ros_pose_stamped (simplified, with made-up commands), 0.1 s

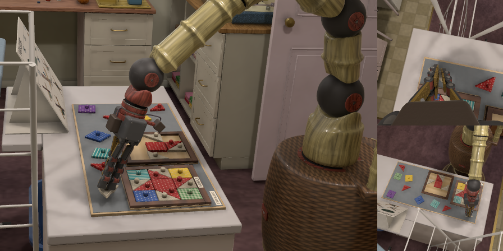R 670 194 61, 31 12 -94, 34 -94 0, 8. Camera 698 1558 795, -15 -91 -39, -99 12 8
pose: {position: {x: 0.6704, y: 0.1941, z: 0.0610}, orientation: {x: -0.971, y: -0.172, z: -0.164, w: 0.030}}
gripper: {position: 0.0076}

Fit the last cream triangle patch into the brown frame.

pose: {position: {x: 0.6601, y: 0.1557, z: 0.0822}, orientation: {x: -0.974, y: -0.153, z: -0.164, w: 0.027}}
gripper: {position: 0.0052}
